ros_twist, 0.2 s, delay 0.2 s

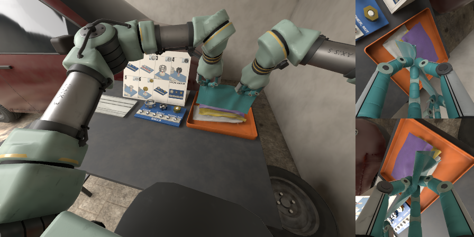R 646 -89 206, 54 3 -84, -84 -5 -54, 5, tips 0 -9 147, 9 7 147, -9 7 147. L 639 63 223, 54 3 -84, 84 5 54, 4, tips 0 8 147, 9 -6 148, -9 -6 147. Base. Head 18 42. Camera 106 25 484, 70 23 -67, 31 -95 0

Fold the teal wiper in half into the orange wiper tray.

right_twist: {linear: {x: 0.107, y: -0.003, z: -0.017}, angular: {x: 0.02, y: -0.22, z: 0.00}}
right_gripper: {position: 0.000}
right_thumb: {thumb_x: 0.000, thumb_y: 0.000, thumb_z: 0.000}
right_index: {index_x: 0.000, index_y: 0.000, index_z: 0.000}
right_middle: {middle_x: 0.000, middle_y: 0.000, middle_z: 0.000}
left_twist: {linear: {x: 0.106, y: -0.003, z: -0.015}, angular: {x: 0.02, y: -0.18, z: 0.00}}
left_gripper: {position: 0.000}
left_thumb: {thumb_x: 0.000, thumb_y: 0.000, thumb_z: 0.000}
left_index: {index_x: 0.000, index_y: 0.000, index_z: 0.000}
left_middle: {middle_x: 0.000, middle_y: 0.000, middle_z: 0.000}
cmd_vel: {linear: {x: 0.000, y: 0.000}, angular: {z: 0.00}}
head: {pan: 0.00, tilt: 0.00}
